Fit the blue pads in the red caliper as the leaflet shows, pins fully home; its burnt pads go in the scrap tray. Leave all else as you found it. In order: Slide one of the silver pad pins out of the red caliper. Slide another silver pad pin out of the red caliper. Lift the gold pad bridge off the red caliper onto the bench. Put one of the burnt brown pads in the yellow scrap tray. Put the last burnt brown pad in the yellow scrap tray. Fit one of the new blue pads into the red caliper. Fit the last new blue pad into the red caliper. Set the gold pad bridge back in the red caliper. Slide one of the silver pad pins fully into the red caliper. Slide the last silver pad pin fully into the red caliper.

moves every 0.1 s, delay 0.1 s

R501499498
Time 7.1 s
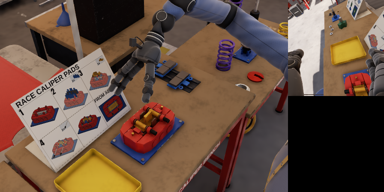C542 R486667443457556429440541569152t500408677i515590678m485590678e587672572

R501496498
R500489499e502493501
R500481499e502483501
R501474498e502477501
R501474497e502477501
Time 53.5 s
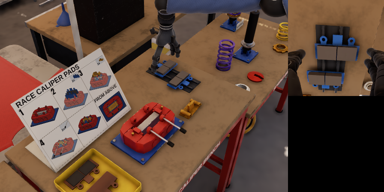C542 R519729569500600499562501578150t500413676i515585678m485586678e611622506

R500498498
R500499498501500500500
hold
R501502498
R501506497
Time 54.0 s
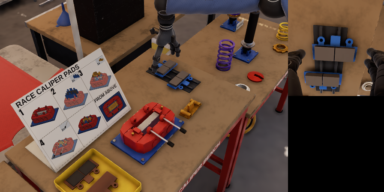C542 R519730569500600500561500579150t500413676i515585678m485586678e611622505

R501510497
R500512497
R500512497
R500511498
R501508498
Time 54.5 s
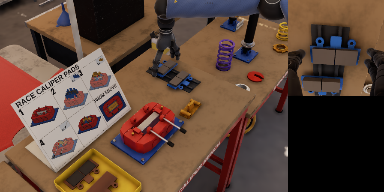C542 R519735569500600500562500579150t500413676i515585678m485586678e611625506

R501505498
hold
hold
hold
hold
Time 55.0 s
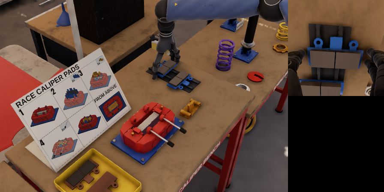C542 R519738569500600500561500579150t500413676i515585678m485586678e611626507

hold
R501498497
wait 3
Rt500507500i500494500m500495500
R501499498t500513500i500488500m500488500
Ri500488500m500489500
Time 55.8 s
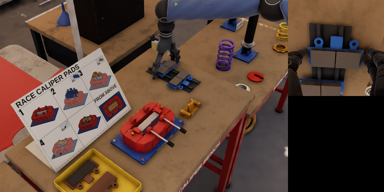C542 R519738568500600500561500579142t500417677i515581678m485582679e612626507

Rt500508500i500490500m500489500
Rt500494500i500499500m500501500
Rt500506503i500492501m500494501
R500498498t500520504i500484502m500485502
Rt500531503i500476502m500476502
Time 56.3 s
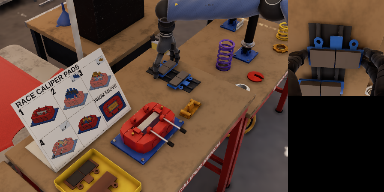C542 R520738569500600500562500579130t500421677i515574678m485574678e612626507

R500496498i500476502
R500492498t500531501i500472501m500473501
R500483497
R499474495
R497466486t500532501m500475501
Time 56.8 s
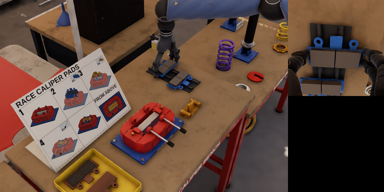C542 R519735568500600500562500579126t500423678i515572678m485571679e612623507

R494465474501500501500
R490467461502500502500
R487472449503500503500
R483477441504500505500
R482479438505500507500
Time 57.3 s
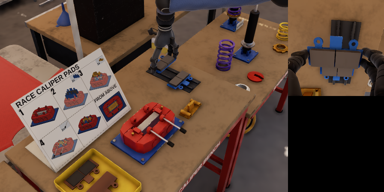C542 R515720550496600504562499579126t500423677i515572678m485571679e621609507

R483482437506500509500
R483484436508500512500
R484486435510500514500
R484488434512500516500
R483491433514500518500e505491498
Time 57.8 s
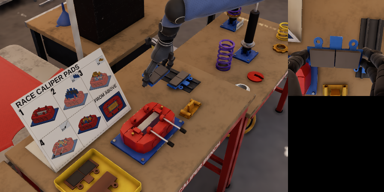C542 R506712518476595520562499578126t500423677i515572678m485571679e632601509

R484493434515500520500e495491493
R484497433517500522500e483494488
R484500434519500524500e468498482
R485502439520500524500e453502474
R487503446519500522500e445514473
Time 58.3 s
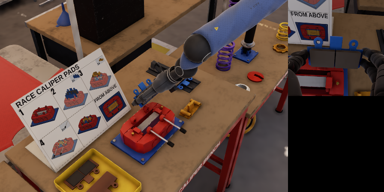C542 R498710488447573543563500578126t500423677i515572678m485571679e625597503

R490504459514500517500e453526482
R494503473510500511500e464524487
R498500488506500506500e480512492
Re492504496
R500498498
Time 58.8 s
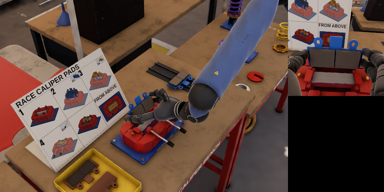C542 R494711470430545555562500578126t500423677i515571678m485571679e605603492

hold
hold
hold
R500499499
hold
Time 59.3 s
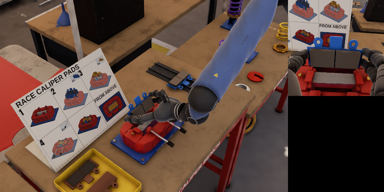C542 R494711470430545556562500578126t500423677i515571678m485571679e604603491

R500498499
hold
R500498498
hold
R500500498
R500502498
R501506498
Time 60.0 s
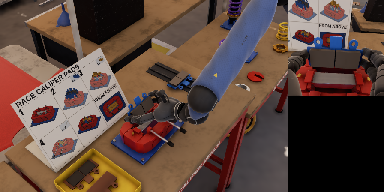C542 R493712470430545556562500578126t500423677i515571678m485571679e603604491

R502509498
R502510498500499501500
R502509497
R502506497500500501500
R501503497
